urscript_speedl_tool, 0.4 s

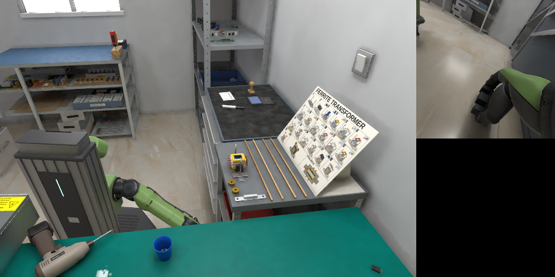R -87 1472 1068, -15 98 12, -19 -15 97, 59, tips 15 10 124, 23 84 125, 7 84 125, -11 42 56. Base. Camera 1519, 0 54 84, 100 1 0

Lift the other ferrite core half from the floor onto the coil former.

speedl(in_tool([0.024, 0.060, -0.012, -0.23, -0.22, -0.52]), a=5)
rq_move(138)
set_thumb([0.000, 0.000, 0.000])
set_index([0.000, 0.000, 0.000])
set_middle([0.000, 0.000, 0.000])
set_ring([0.000, 0.000, 0.000])
set_base([0.000, 0.000, 0.000])
